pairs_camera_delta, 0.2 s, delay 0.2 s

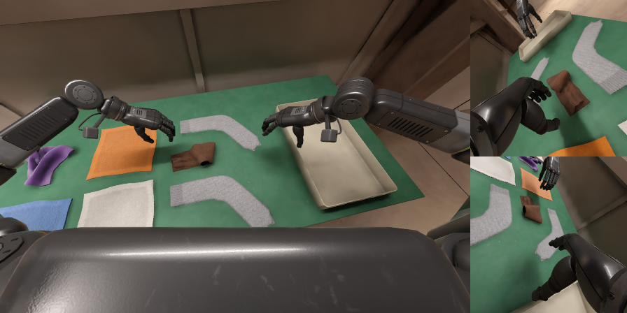R 156 -62 530, -1 48 88, -90 -39 21, 96, tips 15 -15 121, 21 105 124, 4 109 124, -13 109 120, -28 107 100. L -266 -63 561, 2 48 88, -98 17 -7, 52, tips 15 -13 124, 21 -80 125, 4 -80 125, -13 -81 122, -27 -83 110. Base. Head 0 60. Camera 1406, 0 -48 -88

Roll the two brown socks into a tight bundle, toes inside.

R: position x=+0 y=+0 z=+0 thumb thumb_x=+1 thumb_y=-1 thumb_z=+0 index index_x=+0 index_y=+4 index_z=-2 middle middle_x=+0 middle_y=+0 middle_z=+0 ring ring_x=+0 ring_y=+0 ring_z=+0 little little_x=+0 little_y=+0 little_z=+0 | L: position x=+64 y=+2 z=+9 rotation rx=-0.7 ry=-1.0 rz=+2.5 grip=+1 thumb thumb_x=+0 thumb_y=+0 thumb_z=+0 index index_x=+0 index_y=+0 index_z=+0 middle middle_x=+0 middle_y=+0 middle_z=+0 ring ring_x=+0 ring_y=+0 ring_z=+0 little little_x=+0 little_y=+0 little_z=+0 | base forward=+0 left=+0 turn_left=+0.0
